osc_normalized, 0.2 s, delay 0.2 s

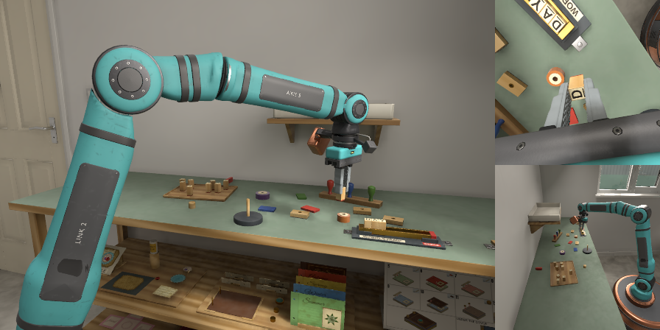R 526 -583 919, 3 2 -100, -81 58 -1, 19. Base. Camera -366 -519 1163, 95 22 -20, 23 -97 -1

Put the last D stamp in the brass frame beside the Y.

[-0.039, -0.126, -0.050, 0.005, 0.000, 0.103, 1.00, 0.000, 0.000, 0.000]
